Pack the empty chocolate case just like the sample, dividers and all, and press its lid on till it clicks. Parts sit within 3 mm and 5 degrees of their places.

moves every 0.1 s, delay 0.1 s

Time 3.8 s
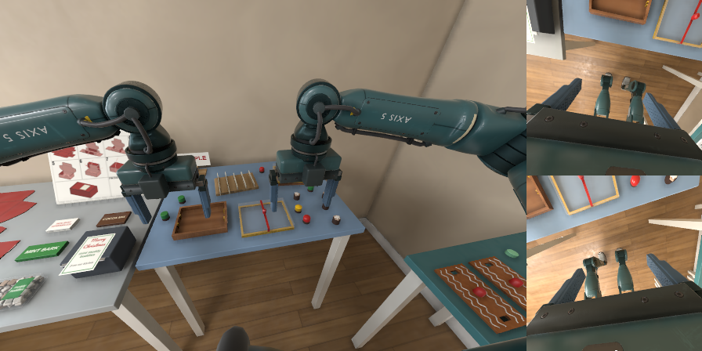C534 R520568324499600500599501514110e592525307 L455568315500600500599500514110e389525280

hold
B503500500
B512499501
B524499502
B537498504
B547498505
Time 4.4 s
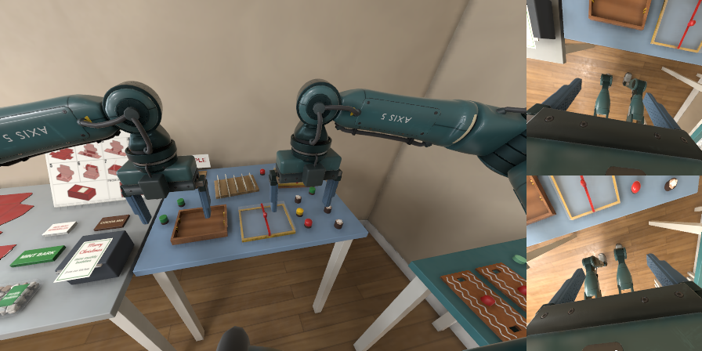C534 R520568324499600500599501514110e592525306 L455568315500600501599500514110e389525279

B555498506
B562498506
B566497506
B568497506
B567497506
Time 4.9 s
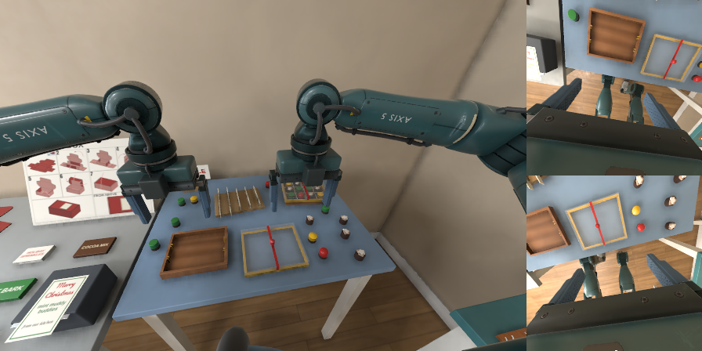C534 R520568324499600500599501514110e593525304 L455568315500600501599500514110e389525277

B563498506
B558498506
B551498505
B541498504
B530498503
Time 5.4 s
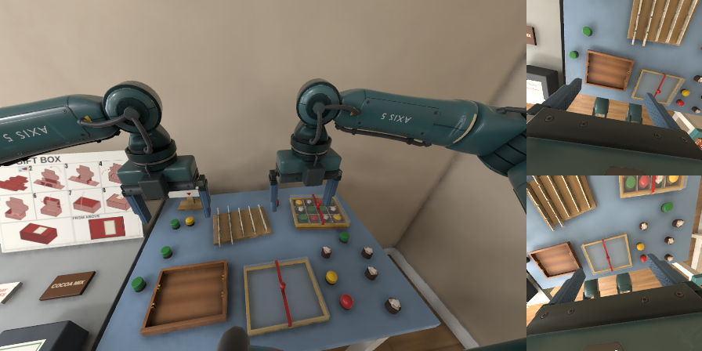C534 R520569324499600500599501514110e592525307 L455568315500600500599500514110e389525280

B518499502
hold
hold
hold
hold
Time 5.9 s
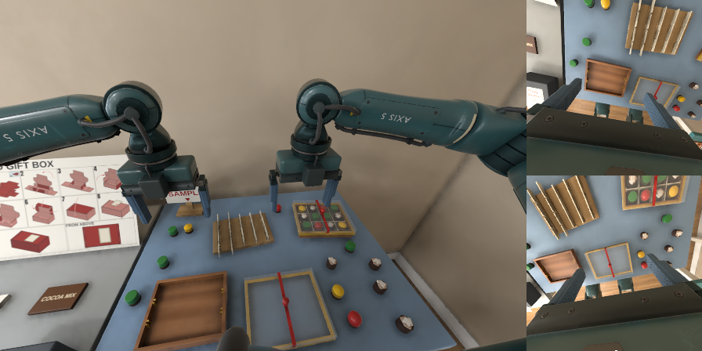C534 R520568324499600500599501514110e592525308 L455568315500600500599500514110e389525281

hold
hold
hold
R498508499500499500460 L501506505500500500460
R496519499500499500460 L502514511500499500460
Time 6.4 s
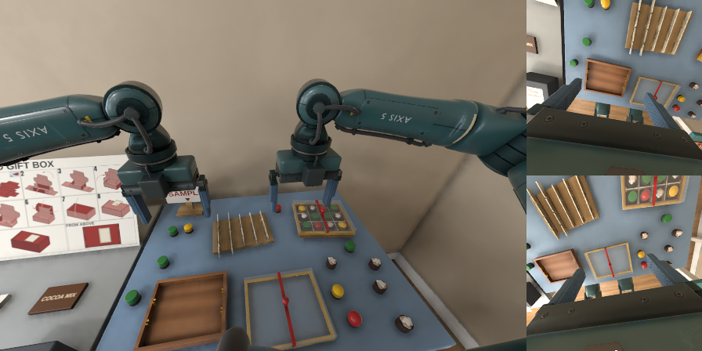C534 R520569324499600500599501514109e592525307 L455568315500600501599500514110e389525280

R492534498500498500460 L503525519500498500460
R490544497500497500460 L505533525500498500460
R489551496500496500460 L505538529500498500460
R489553496500496500460 L505539530500498500460
R489552496500496500460e488522508 L505540530501498500460
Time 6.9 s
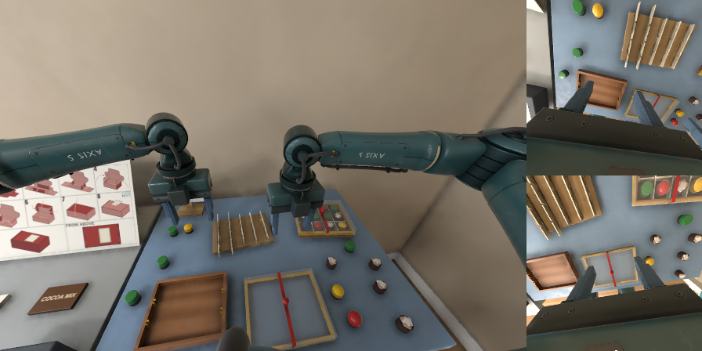C534 R516586323500600500598500518069e590533311 L456582326500600500599500517072e393532286

R490549496500496500462e490518506 L505540529501498500460
R493538497500497500500e493515504 L505540528501498500500e517517513
R496526498500498500500 L505541528500497500500
R498511500 L506539528501497500500
L505540524
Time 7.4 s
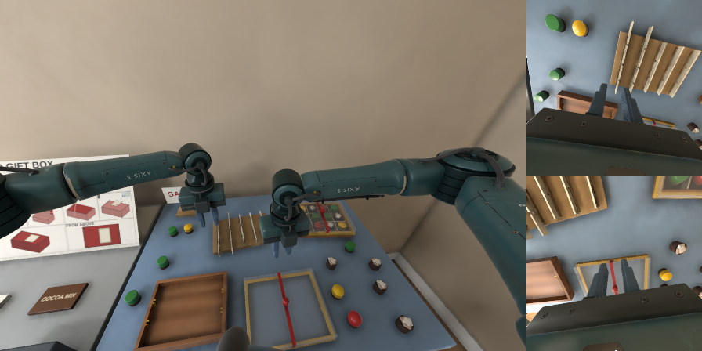C534 R512610321500600500597500524022e585542314 L459605343499600500598501522023e402541293

L503531518501499500500
L502521512
L501510506501499500500
hold
hold
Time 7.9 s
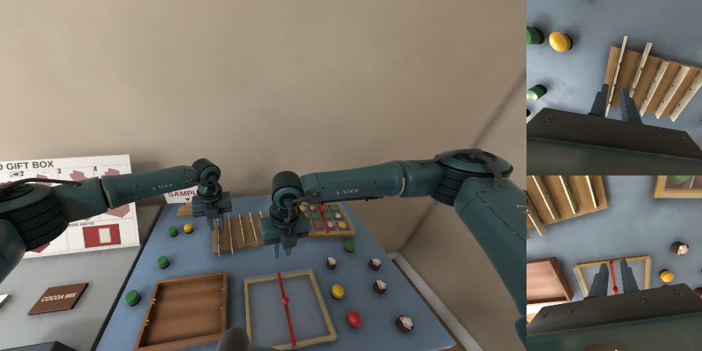C534 R512610322500600500597500524022e585543314 L460617349499600500597501524023e409549296

hold
L500509501
L499518502
L499519501
L500512500
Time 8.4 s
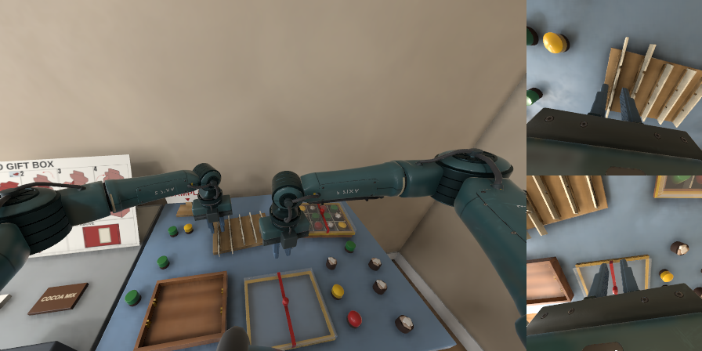C534 R512610322500600500597500524022e585543314 L460621350499600501597501524023e409551296

L500506500
L500502500
hold
L501500499500499500478
hold
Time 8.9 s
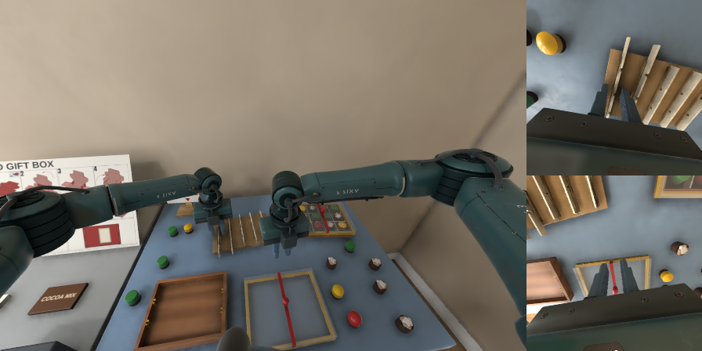C534 R512610322500600500597500524022e585543314 L460623350499600501597500524023e410552296

L500500500
hold
hold
hold
L500498500
L500488500
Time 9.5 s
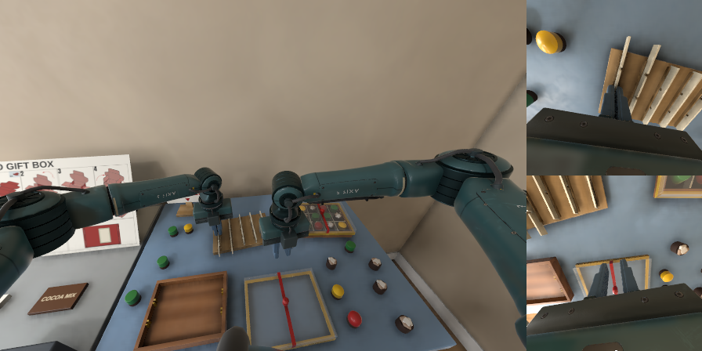C534 R512610322500600500597500524022e585543314 L460623350499600501597500525002e410552296

L500478499
L499479493500494500500
L498488485500488500500
L497495479500483500500
R500500501 L497498474500481500500
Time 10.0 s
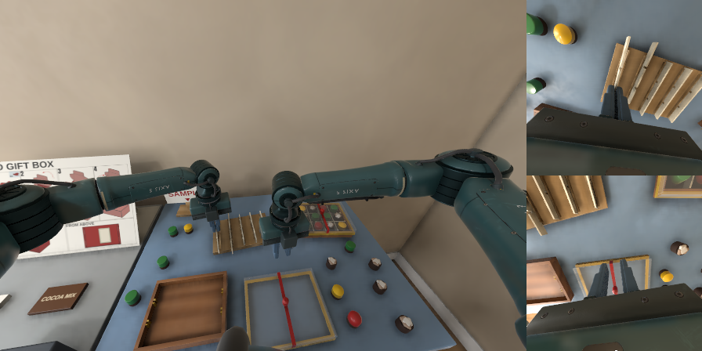C534 R512610322500600500597500524022e585543314 L460616347499600501594500533002e406549295

R498497506 L497500472500480501500
R495495514 L497500472500480501500
R490495529 L497500472500480500500
R485498540 L497500471500480500500
R479500545 L497500471500480501500
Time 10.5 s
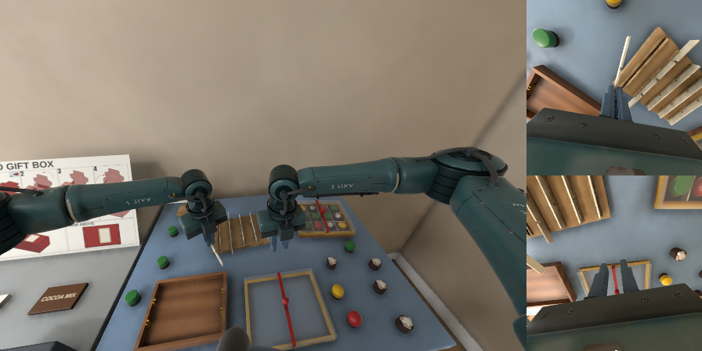C534 R509608328500600500597500524022e582542315 L458615333498600502577500564002e398548290

R474501543 L497500471500480501500
R466501537 L497500472500480500500e488496491
R459501530 L497500471500480500500e489497491
R454503521 L497499472500480501500
R451506513 L497500472500480501500
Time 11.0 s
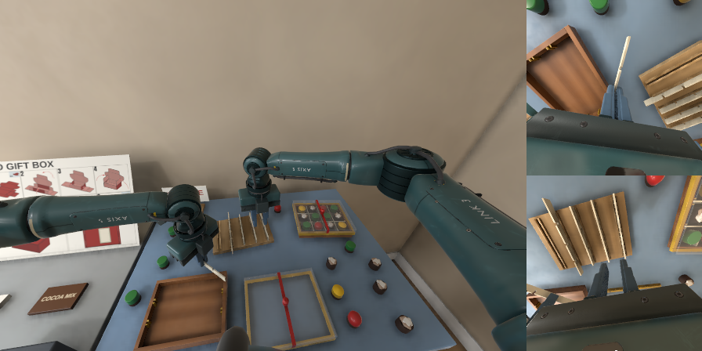C534 R494608348500600499597500524022e562544319 L457616318497600502550500587002e392547285

R451511506502499501500 L497501471500480501500
R454515501 L497500471500480500500
R468517499 L497500471500480500500
R482516500 L497501472500480500500
R493510501 L497503472500480501500
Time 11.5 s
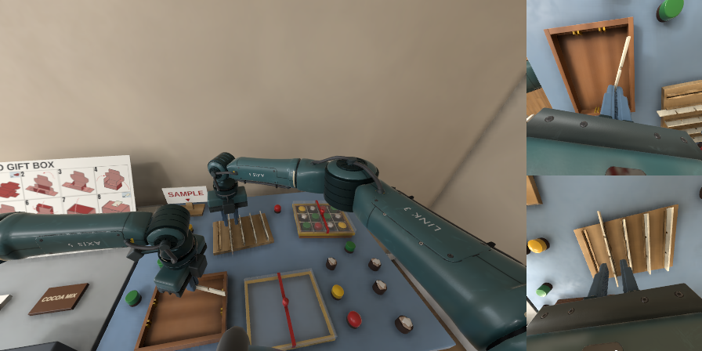C534 R472614352500600500597500525022e538549317 L455616303496600501515500599002e387549281

R498504500 L497504474500481501500
L498505480500485501500
L499506488500491500500
R500500500 L500504495500495500500
hold
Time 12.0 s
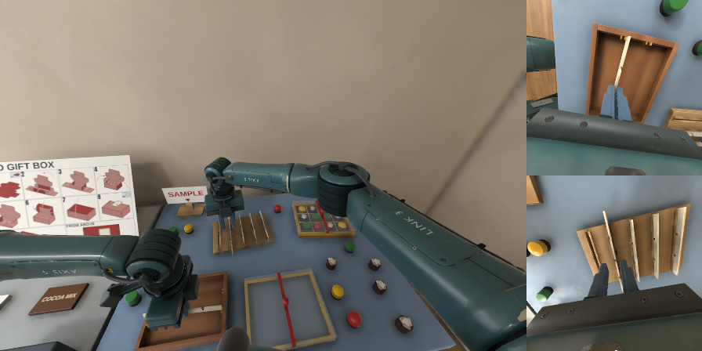C534 R470617352499600501597501524022e535551317 L454619291495600500487499599002e384551278

hold
L499502501
L498504501500499501500
L498506500
R500501500 L500507500
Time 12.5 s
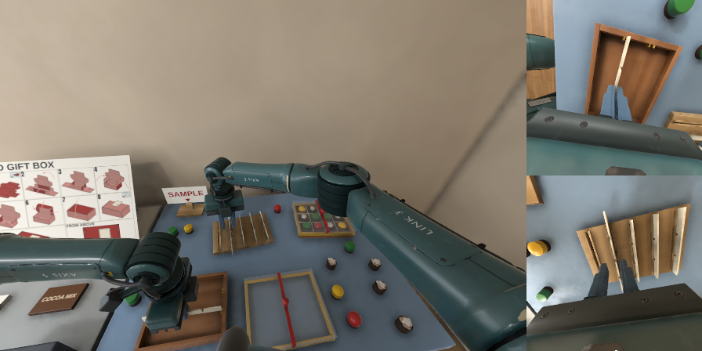C534 R470617352499600501597501524022e536551317 L454620291494600500484499599002e384552277

R501507501499501500500 L501505501
R501514502 L502504501500500499500e502499502
R501516502 L502505500501500497500
R500513501 L501507500501500495500
R500509500 L500510500501500496500
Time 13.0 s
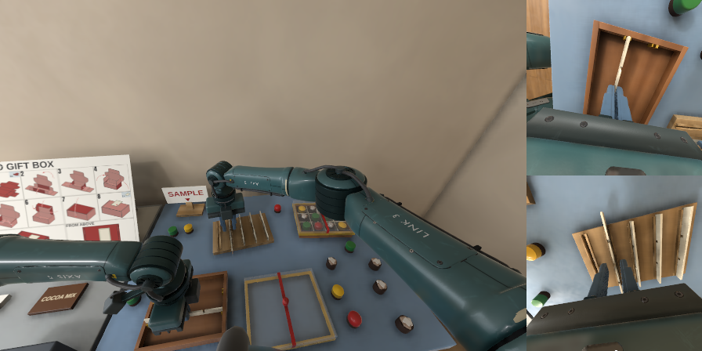C534 R471621352499600499597501524022e535553316 L454622291495600501484499599002e384552277

R500507500 L499512500
L499508500
hold
L500502500
hold
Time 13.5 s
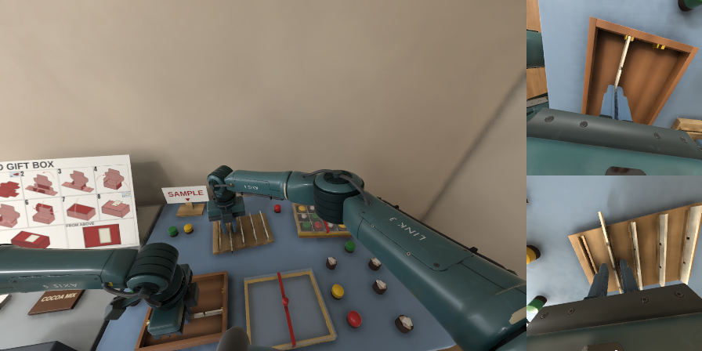C534 R471624353499600500597501524022e534555316 L454626291499600501484498599002e383555276

R500500500500500501478 L500502500499500500514
hold
hold
hold
L500499500
hold
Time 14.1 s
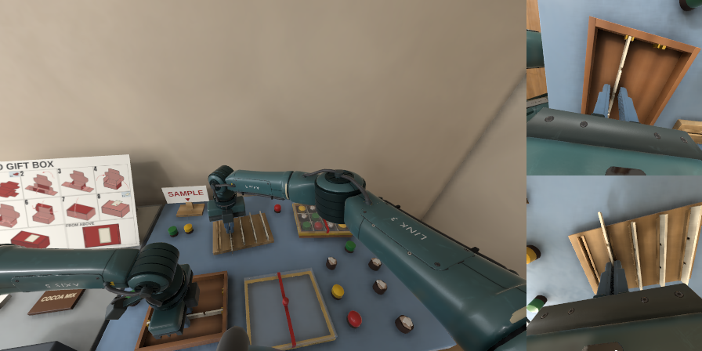C534 R471624353498600500597502524003e535555316 L454626291499600501484499599016e383555276

R500498500 L500498500
R500488500 L500491500
R500479499500501500500 L500482501
R502480494500506499500 L497473502500505500500
R504489488500511499500 L493468504500511500506
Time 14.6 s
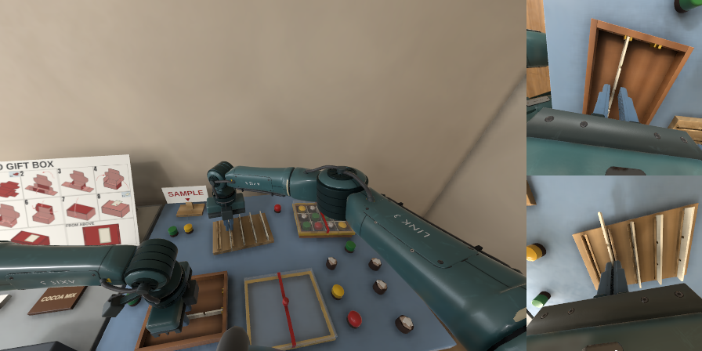C534 R471620352498600500597502523002e536552316 L454622291499600501484499599016e382553275

R506495482500516500500 L485465509500515500500
R507498478500518500500 L477466514500517500500
R507499477500519499500 L469471519500518500500
R506500477500519499500 L465477523500519500500
R505501476500519500500 L462483526500519500500
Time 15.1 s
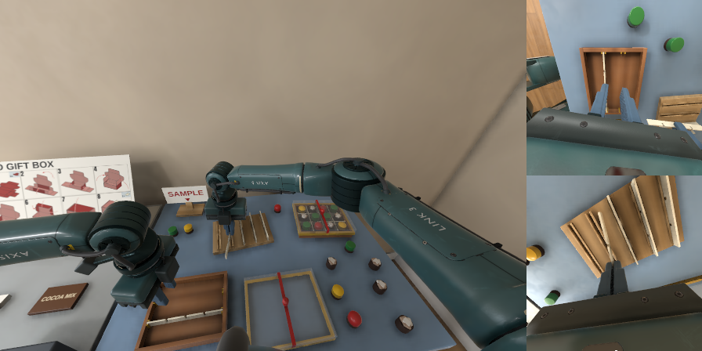C534 R473616343499600501600501496002e543549318 L445605297499600501510499599022e376543267

R504501476500519500500 L462488528500519500500
R502500476500519499500 L464491530500519500500
R501500476500519499500 L465494533500519501500e498496496
R499500476501518500500 L469496537500518501500e503495505
R497500476501518500500 L474498539500518501500
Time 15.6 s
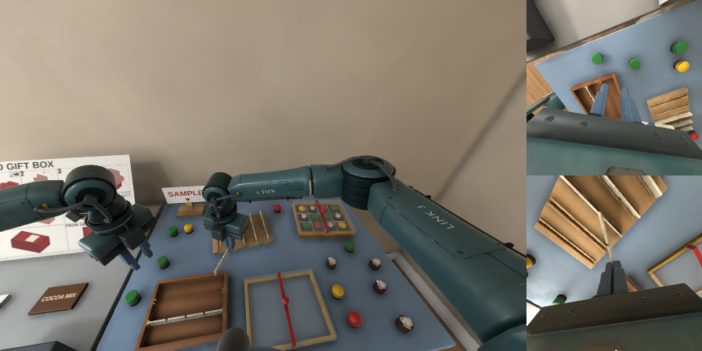C534 R475616332501600501594500466002e547548319 L427599310500600501540499592022e371541259

R494500476500519499500e493499499 L480500543500519500500
R491499477500519499500e491495499 L486500546500519500500
R489501478500519500500 L494501548500519500500
R488501479500519500500 L501502548500519501500
R486498481500519500500 L508500548501519501500
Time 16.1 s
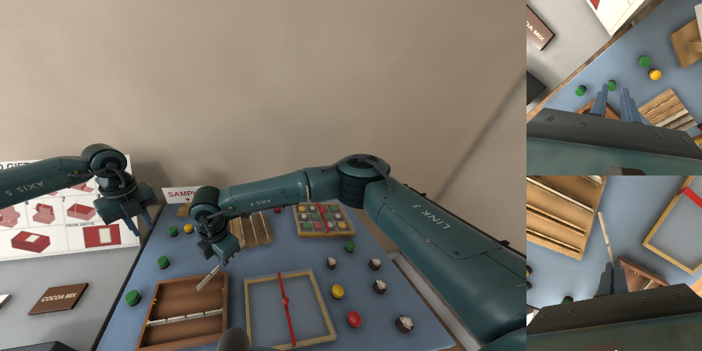C534 R471616318502600502575500434002e544548319 L416598334501600500570500572022e378540270

R485500481500519500500 L512501547501519500500
R483501483501519500500 L515501547501519500500
R482501483501518500500 L518502546500518500500
R481501484500518500500 L520502544500518500500
R481501485500519500500 L520503542501518500500
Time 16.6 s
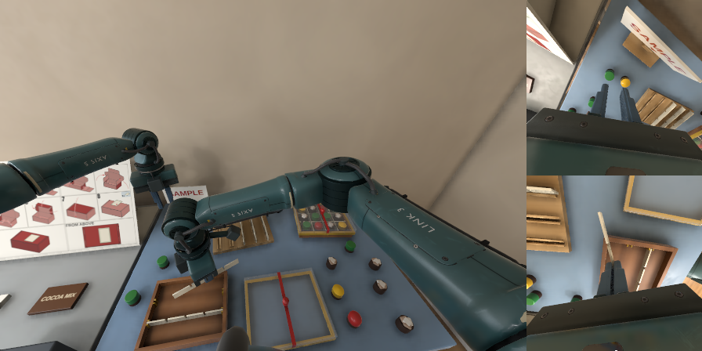C534 R463616309503600502548500412002e534548316 L422598359501600499590500545022e395542288

R481502486501519500500 L516505532501514501500
R482503487501517500500 L511506520501509501500
R486505490500513500500 L506504510
R492505494500509500500 L502502504501502500500
R496503497500505500500
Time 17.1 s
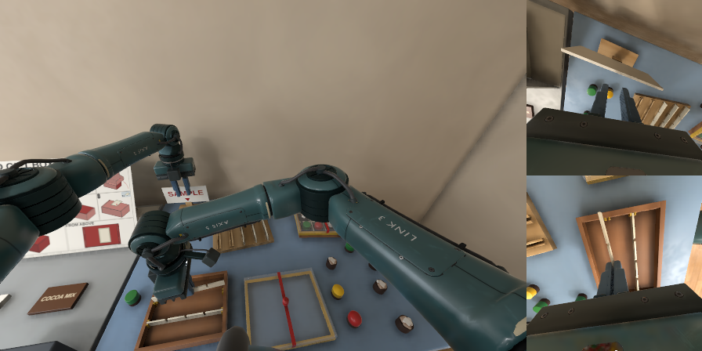C534 R454618302504600501519500402002e524550313 L428599373500600500597500525022e415544299

hold
hold
hold
R500501502
R500503502
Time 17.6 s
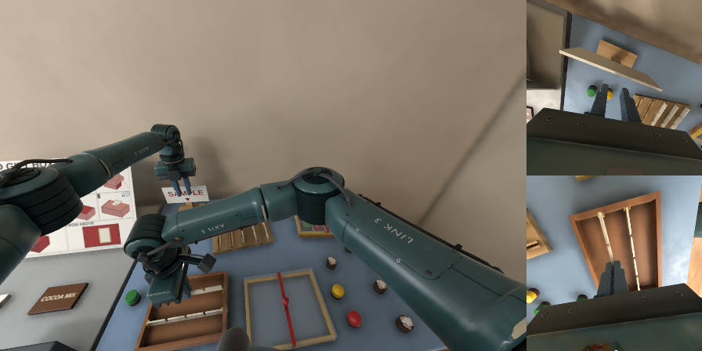C534 R453618301504600501515500401002e523551312 L429600373500600500597500524022e415544299

R501505502501501500500
R500506501
R499505500
R498504500
R498505500499500503500
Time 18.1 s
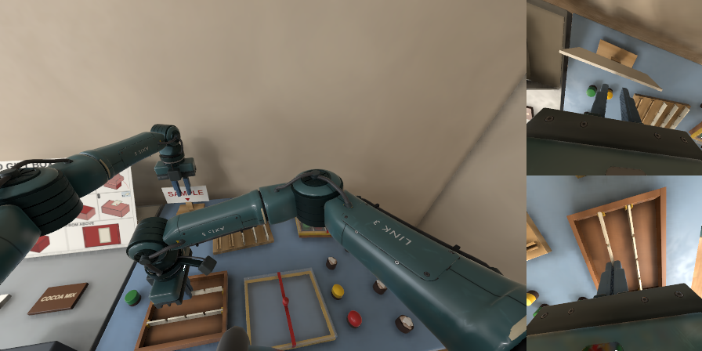C534 R453621302504600501514501401002e523552312 L429600373500600500597500524022e415544299

R499507499499500505500
R500510499499500504500
R500513499
R500509500
hold
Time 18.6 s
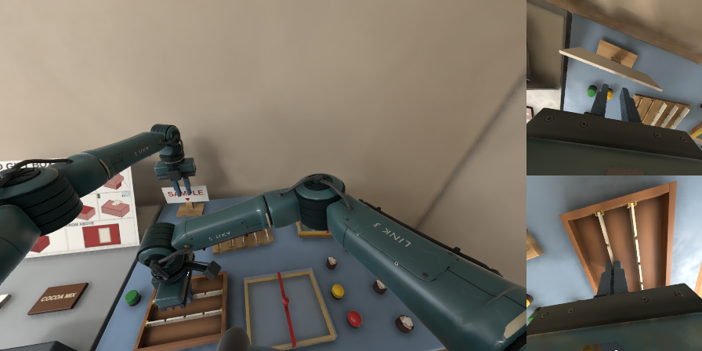C534 R453625302499600500514500401002e525555312 L429600373500600500597500524022e415544299

hold
hold
R500501500500500499514
hold
hold
hold
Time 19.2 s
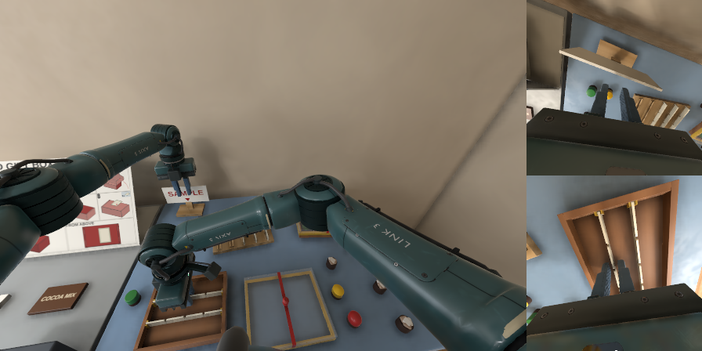C534 R453626302499600500514500401015e525555312 L429600373500600500597500524022e415544299

R500495500 L503500499
R500487500 L508501498
R501482501500497500500 L515503496
R501483501500491500500 L522504494
R502485499500486500506 L528505493
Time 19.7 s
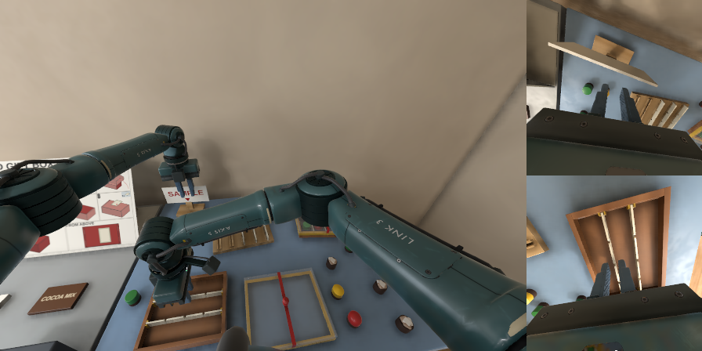C534 R453620302500600500517500401016e525553313 L433600372500600500597500524022e415544299

R504484499500483500500 L530506493
R507484499500482500500 L531506492
R509485498500481500500 L530506492
R511486497500481500500 L530506492
R513488497500481499500 L530507492
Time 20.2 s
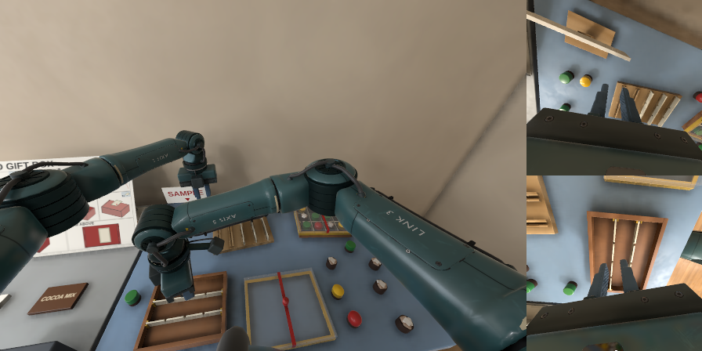C534 R456612301499600500547501412022e528548315 L448603368500600500597500524022e416545300

R516491498500481499500 L531507491
R517494496500481500500 L530507492
R517495496499482500500 L531507492
R517496496499482499500 L531507492
R518498496500481499500 L530507492
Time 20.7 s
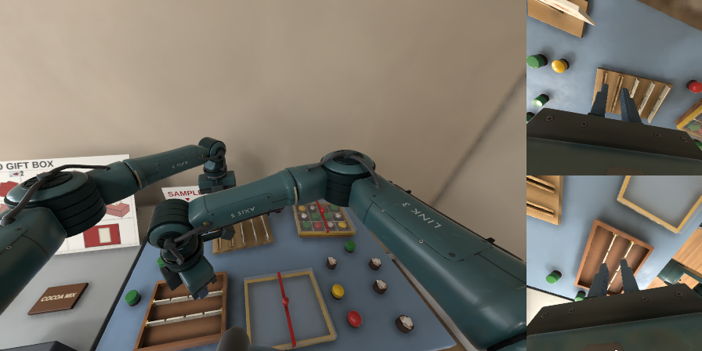C534 R463609299499600500572501430022e535545317 L463607364500600500597500524022e422547301

R518499496500481500500 L529507492
R518500496500482500500 L530508492
R518500496500482500500 L530509492
R518500496500481499500 L529510492
R518500497500481499500 L528511493
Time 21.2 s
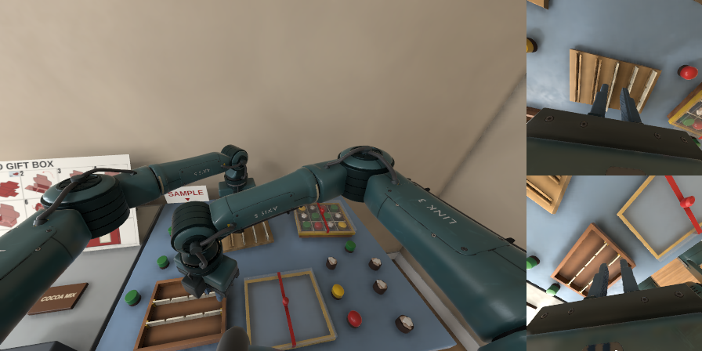C534 R474608297499600500592501462022e544544319 L480612360500600500597500524022e430549303

R518500497499481499500 L524511494
R518501496499481500500 L517509495
R518501496500482500500 L509505497
R518501496500482500500 L503502499
R517501496500482500500 L501500500
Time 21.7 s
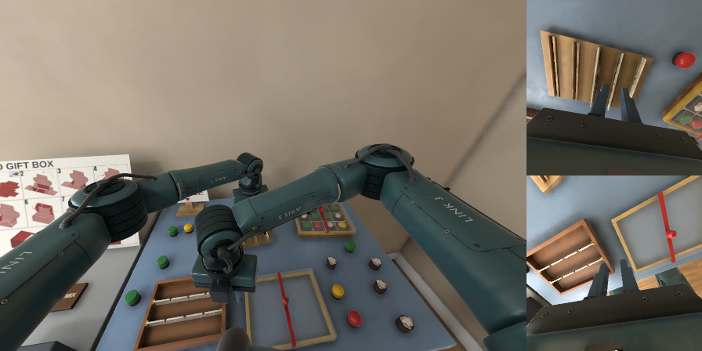C534 R483608295500600500600500495022e552543319 L489616357500600500597500524022e437551303

R517502496500482500500
R514503497500484499500
R510503498500488499500
R505503499500493500500
hold
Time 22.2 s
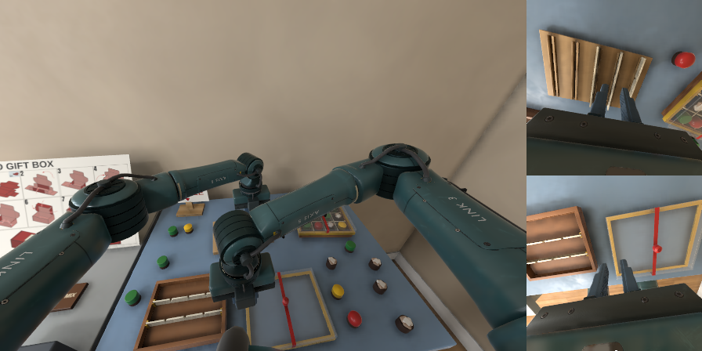C534 R490609293500600500597500522022e559543319 L489616357500600500597500524022e438552303

L500500500500500501500
R500500500
hold
L500506500
L500516500
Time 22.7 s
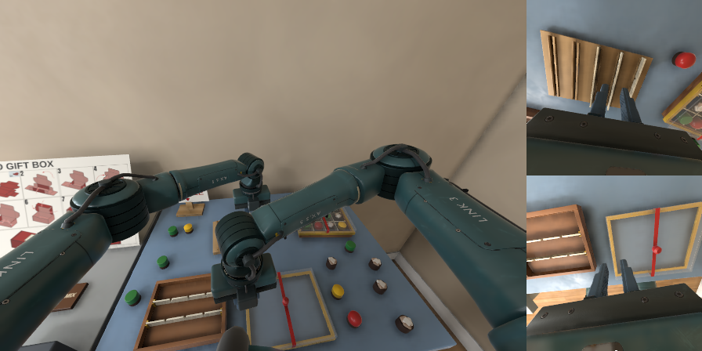C534 R490610293500600500597500523022e559543319 L489616357499600500597501524022e438551303

L500520499501500500500
L500516499
L499509500
hold
L500501500
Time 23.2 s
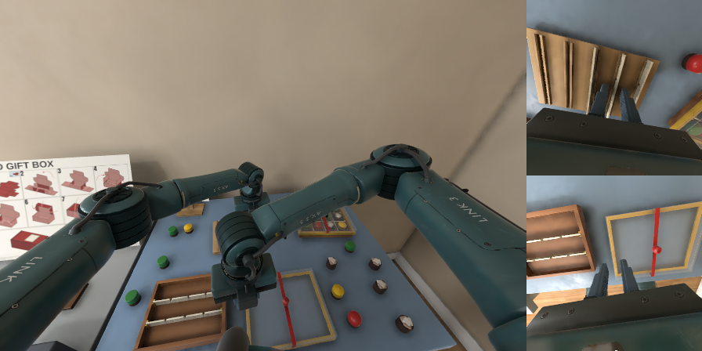C534 R490610293500600500597500523022e559543319 L489623357499600501597500524022e439555303

L500500499500500500478
hold
L500500500
hold
hold
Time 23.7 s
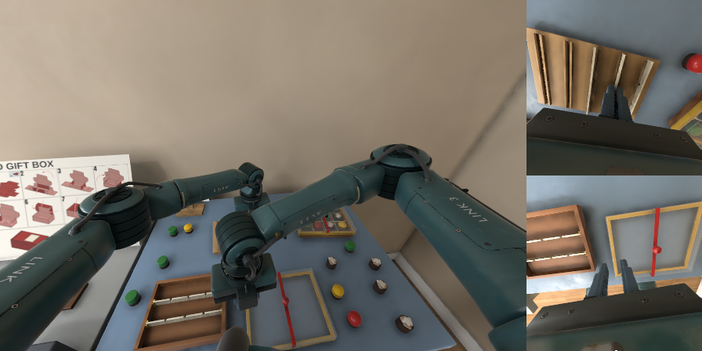C534 R490610293500600500597500523022e559543319 L489623357499600501597500524003e439555303

hold
R501499501 L500498500
R506497504 L500489500
R514495509 L498479499
R527495518 L488479493e479484500
R538497526 L475487486500501500500
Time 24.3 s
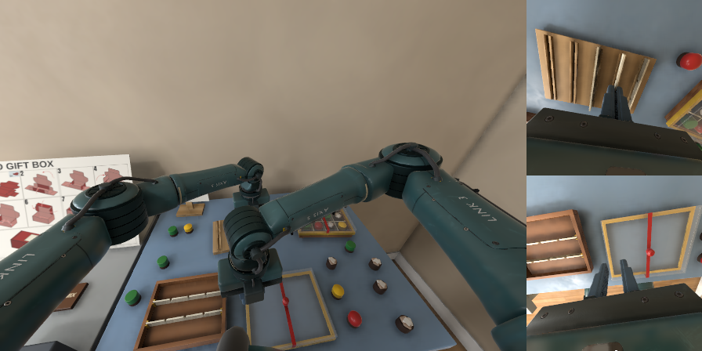C534 R494608296500600500597500523022e563542319 L489618357499600502597500524002e437553303

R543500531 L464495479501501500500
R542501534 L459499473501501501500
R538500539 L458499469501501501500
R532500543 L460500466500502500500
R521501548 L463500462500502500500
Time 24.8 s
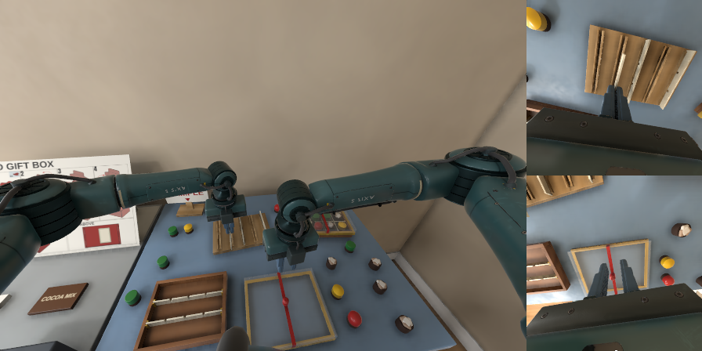C534 R515608314499600500597501523022e587541312 L470615344498600504598501522002e414548298

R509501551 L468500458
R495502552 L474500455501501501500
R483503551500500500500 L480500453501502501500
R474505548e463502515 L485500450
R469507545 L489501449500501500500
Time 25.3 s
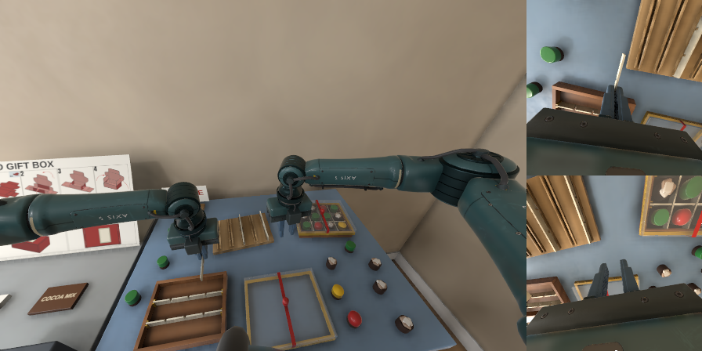C534 R515609340499600499597501523022e586543313 L456615321498600506598501519003e392546286

R466509542 L493503449501501500500
R466512538 L496505452501502500500e485501484
R474515527 L498507463e491501490
R484515515 L499507477
R493510506 L500505490
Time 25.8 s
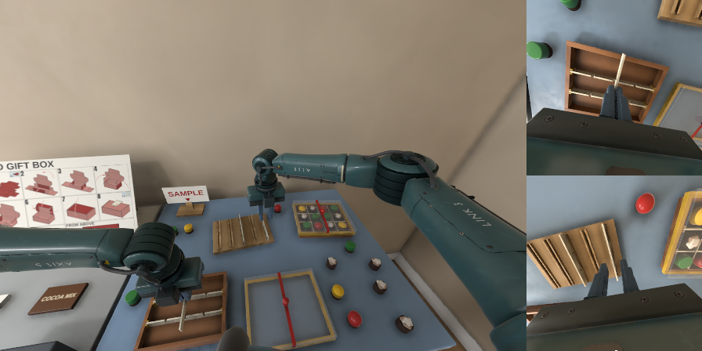C534 R502614358499600499597501523022e564547319 L453618299498600508599500517002e383547277

L500502497
hold
hold
L501501500501501500500
L501502500
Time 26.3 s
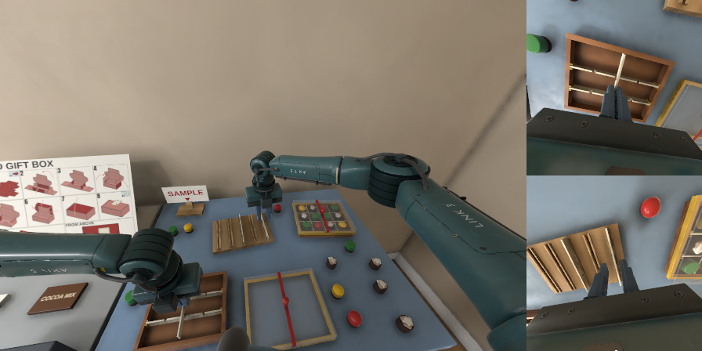C534 R500616360499600500597501523022e561548319 L453618296498600508599501517002e382547276

L500505500
R500501500 L500506500
R500507499 L500505499
R500514499 L500504498499500500500
R500516499 L500505498496500500500
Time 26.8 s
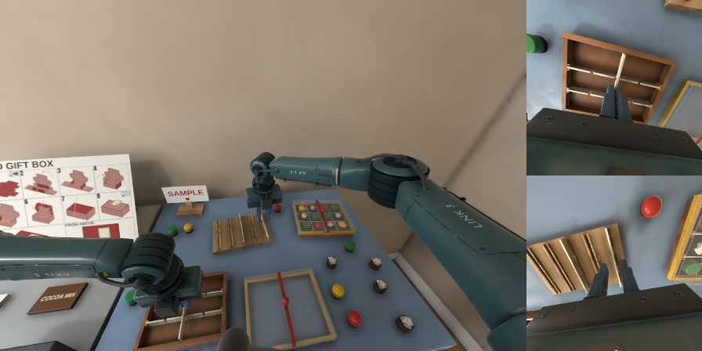C534 R500618359499600500597501523022e561548319 L453621296498600508599500516002e383548276

R500514500 L500508499493500499500
R500509500 L500511499
R500506500 L500512500
R500503500
L500503500
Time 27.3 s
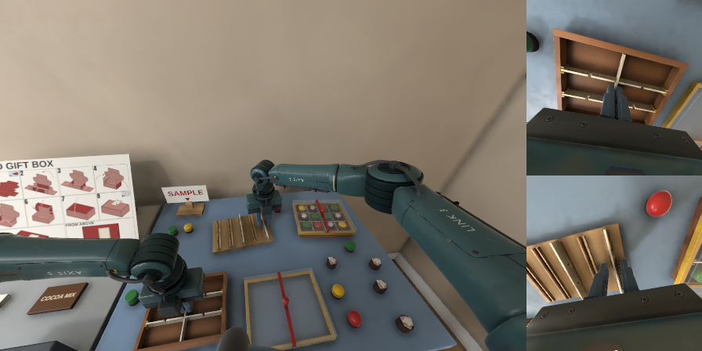C534 R500623359499600500597501523022e560552319 L453625296499600502599501516002e383550277

hold
hold
R500500500500500500478 L500502500500500500514
hold
hold
L500500500500500500500
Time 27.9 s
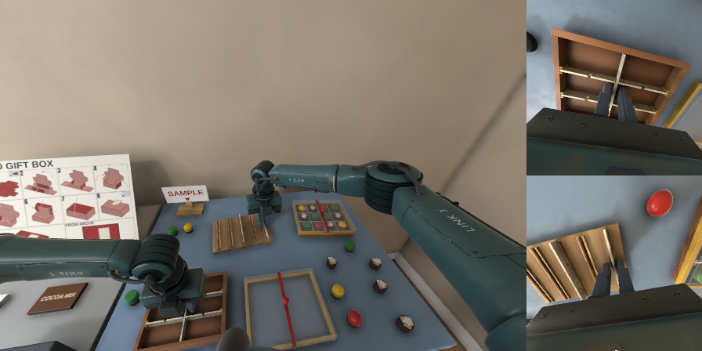C534 R500624359499600500597501523009e560552319 L453626296499600502599501516016e383551277

hold
hold
R500494500 L500495501
R500483500 L500486501
R496478494501500500500 L499477503
